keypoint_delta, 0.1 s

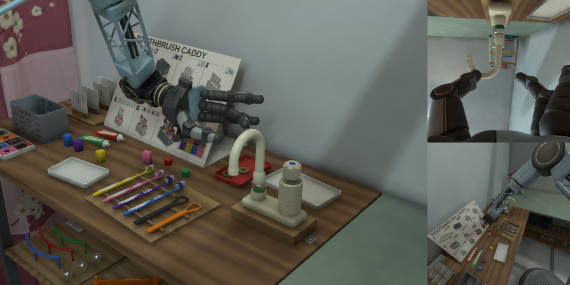R 31 493 1087, 76 17 -63, 64 -1 77, 74, tips 0 -50 176, 30 124 157, 0 48 178, -30 123 159. Camera 683, 0 44 90, 100 0 0

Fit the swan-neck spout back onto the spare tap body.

R482461517495499495502499501t500499500i500499500m500500500r500502498
